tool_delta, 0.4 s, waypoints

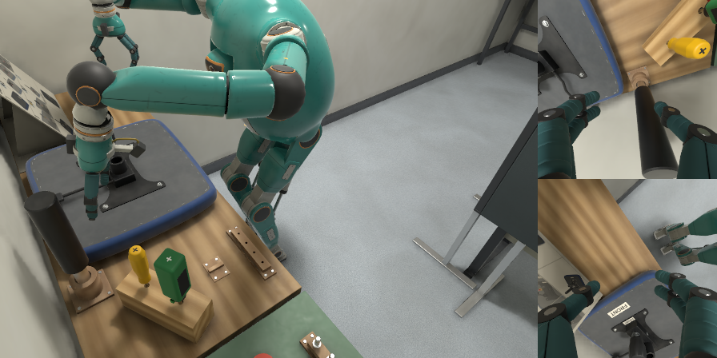R -455 534 1092, 0 100 0, 100 0 3, 75, tips 0 -47 145, 12 46 147, -12 46 146. L -314 513 493, -24 97 -5, 22 0 -98, 75, tips 0 46 146, 12 -45 146, -12 -46 147. Base. Camera 1523, 3 68 73, 100 -4 0

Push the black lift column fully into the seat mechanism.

R500500500500500500501t500499500i500500500m500501500 L499530496492498467501t500500500i500500500m500500500
